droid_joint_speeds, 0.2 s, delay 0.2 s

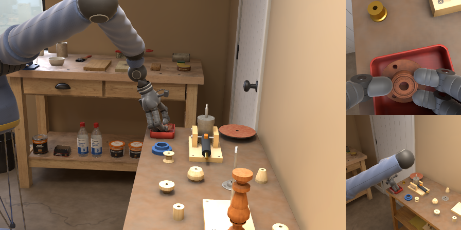R joints 7 116 -25 132 -58 -18 -74, 505 -681 884, 30 -33 -90, -91 -38 -16, 26, tips 0 -26 158, 15 22 160, -15 23 160. Torso joints 579. Base. Camera -795 -1696 1504, 76 57 -32, 61 -79 4

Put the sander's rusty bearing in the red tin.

[-0.01, 0.00, 0.02, -0.01, -0.01, 0.01, 0.02, 0.78, 0.000, -0.014, -0.001, 0.000, 0.017, 0.000, 0.000, 0.014, 0.000, 0.000, 0.000, 0.000, 0.00]
